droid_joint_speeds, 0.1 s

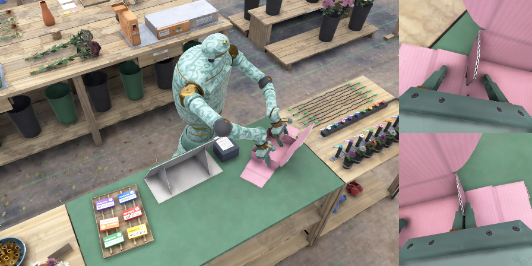R joints 107 30 -130 98 -136 57 -105, 575 -188 41, 45 -3 -89, -8 -100 0, 2. L joints 63 15 -72 85 55 -93 90, 586 42 18, 52 -4 -85, -6 -100 0, 84. Torso joints 293. Base. Camera 856 -1459 1632, -35 59 -73, 87 50 -1

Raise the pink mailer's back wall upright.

[0.00, 0.00, 0.00, 0.01, -0.01, 0.00, 0.00, 1.00, -0.02, 0.06, 0.02, 0.06, -0.02, 0.07, 0.00, 0.60, 0.000, 0.000, 0.000, 0.00]
